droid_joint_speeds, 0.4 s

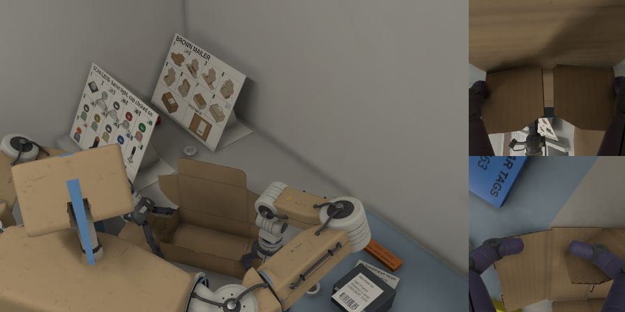R joints 109 39 -117 115 -67 6 74, 360 -262 826, 0 5 -100, 1 100 5, 48, tips 0 -33 130, 0 32 131. L joints 95 28 -122 93 -16 19 -18, 421 44 822, -1 -72 -69, 100 -1 0, 126, tips 0 84 141, 0 -78 144. Torso joints 430. Base. Camera -470 -447 1983, 72 24 -65, 31 -95 0

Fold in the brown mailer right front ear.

[-0.03, -0.32, 0.09, -0.32, -0.03, 0.14, 0.03, 0.61, 0.000, 0.000, 0.000, 0.000, 0.000, 0.000, 0.00, 0.00, 0.00, 0.00, 0.00, 0.00, 0.00, 0.00, 0.000, 0.000, 0.000, 0.000, 0.000, 0.000, 0.000, 0.000, 0.000, 0.000]
